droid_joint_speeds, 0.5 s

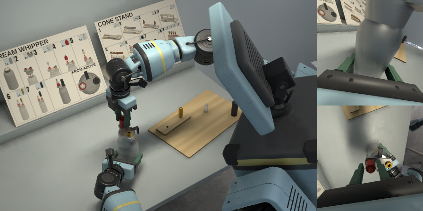R joints 133 8 -113 61 -63 83 162, 602 -63 216, 0 0 -100, -90 43 0, 37. L joints 70 15 -52 66 115 -51 102, 582 -51 67, 7 -97 -23, -100 -8 0, 76. Torso joints 433. Base. Camera 24 937 1227, 31 -71 -64, -92 -39 -2

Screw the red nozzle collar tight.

[-0.05, 0.03, 0.09, 0.02, -0.09, 0.03, -0.76, 0.66, 0.00, 0.00, 0.00, 0.00, 0.00, 0.00, 0.00, 0.39, 0.000, 0.000, 0.000, 0.000]
